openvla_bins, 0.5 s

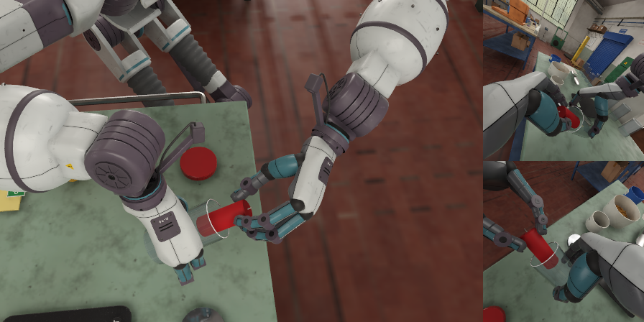R -106 126 816, -10 18 98, 39 91 -13, 63, tips 22 17 153, 29 100 155, 6 100 155. L 5 78 785, -87 38 31, -17 -82 54, 27, tips 22 -34 153, 30 -81 154, 6 -83 154. Camera 845, 1 -56 -83

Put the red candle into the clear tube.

128 128 128 128 128 128 103 128 128 128 128 128 128 128 128 128 115 135 134 128 128 128 26 128 128 128 128 128 128 128 128 128
